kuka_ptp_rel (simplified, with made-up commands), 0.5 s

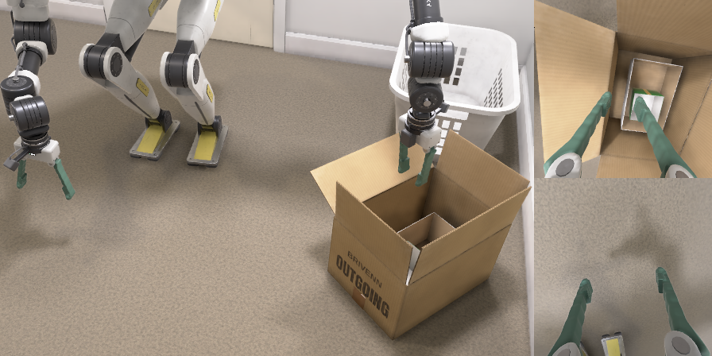R joints 44 7 -19 97 -26 -93 46, 499 -208 192, 0 -12 -99, 0 -99 12, 124. L joints 41 88 -43 83 -44 -1 40, 358 753 286, -5 7 -100, 72 70 1, 45. Torso joints 13. Camera 1455 588 1176, -74 -14 -66, -19 98 0

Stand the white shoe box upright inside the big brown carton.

R: PTP_REL {A1 0.00, A2 -0.01, A3 -0.01, A4 0.04, A5 -0.09, A6 -0.04, A7 0.09}
L: PTP_REL {A1 -0.69, A2 19.70, A3 -20.31, A4 25.11, A5 24.72, A6 -0.91, A7 12.43}
L: GRIP(118.7)
